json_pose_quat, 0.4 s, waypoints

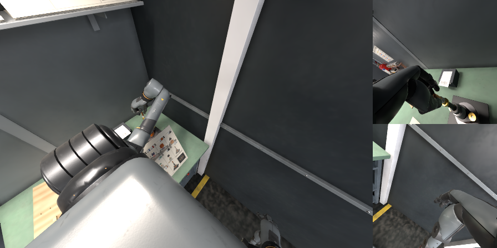R 287 -199 943, 0 1 -100, 100 0 0, 96, tips 17 -13 122, 29 106 123, 6 107 125, -18 107 121. L 346 618 1085, -3 4 -100, 72 -69 -5, 16, tips 17 -31 124, 25 -63 125, 6 -63 125, -13 -41 66. Base. Head 40 52. Camera 108 49 1655, 48 40 -78, 64 -77 0
{"right": {"position": [0.287, -0.199, 0.943], "rotation": [0.002, -0.708, -0.706, -0.004], "gripper": 0.096, "thumb": [0.017, -0.013, 0.122], "index": [0.029, 0.106, 0.123], "middle": [0.006, 0.107, 0.125], "ring": [-0.018, 0.107, 0.121]}, "left": {"position": [0.346, 0.618, 1.085], "rotation": [0.024, -0.920, -0.391, 0.007], "gripper": 0.016, "thumb": [0.017, -0.031, 0.124], "index": [0.025, -0.063, 0.125], "middle": [0.006, -0.063, 0.125], "ring": [-0.013, -0.041, 0.066]}, "base": [0.000, 0.000, 0.000], "head": [0.698, 0.900]}

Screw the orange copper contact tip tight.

{"right": {"rotation": [0.002, -0.708, -0.706, -0.005], "index": [0.029, 0.106, 0.124]}, "left": {"gripper": 0.000, "thumb": [0.017, -0.040, 0.124], "index": [0.024, -0.053, 0.125], "middle": [0.006, -0.055, 0.125]}}
